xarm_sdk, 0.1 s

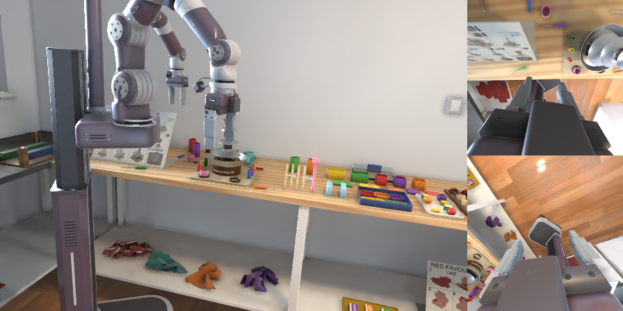R 276 -409 1136, 0 1 -100, -71 -70 0, 94. L 275 416 1138, 0 0 -100, 72 -69 0, 53. Base. Camera 31 -1307 1337, 29 92 -25, 96 -29 6
right.set_servo_cartesian([275.8, -409.5, 1135.9, -179.8, 0.2, -45.6])
right.set_gripper_position(850)
left.set_servo_cartesian([275.2, 416.0, 1138.0, 179.9, -0.1, 46.0])
left.set_gripper_position(481)
base.move(0.0, 0.0, 0.0)

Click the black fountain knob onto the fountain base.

right.set_servo_cartesian([276.2, -409.1, 1136.0, -179.8, 0.3, -45.6])
left.set_servo_cartesian([275.8, 415.8, 1138.0, 180.1, 0.0, 45.8])
base.move(-26.8, 29.1, -6.0)
